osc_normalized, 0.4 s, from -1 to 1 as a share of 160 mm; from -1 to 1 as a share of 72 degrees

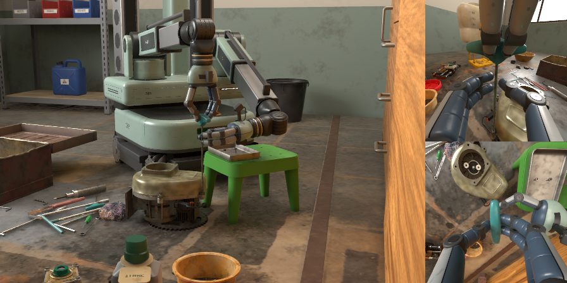R 660 -235 342, 0 0 -100, -7 100 0, 10, tips 0 -15 145, 12 13 146, -12 12 146. L 659 -228 277, -8 -99 -11, -100 8 0, 7, tips 0 13 146, 12 -12 147, -12 -12 147. Camera 1989 -900 585, -87 45 -21, 46 89 0

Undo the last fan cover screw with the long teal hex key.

[0.000, 0.000, 0.000, 0.000, 0.000, 0.000, 1.00, 0.000, 0.000, 0.000, 0.000, 0.000, 0.000, 0.000, 0.000, 0.000, 0.000, 0.000, 0.000, 0.000, 0.000, 0.000, 1.00, 0.000, -0.032, 0.000, 0.000, 0.038, 0.000, 0.000, 0.035, 0.000]
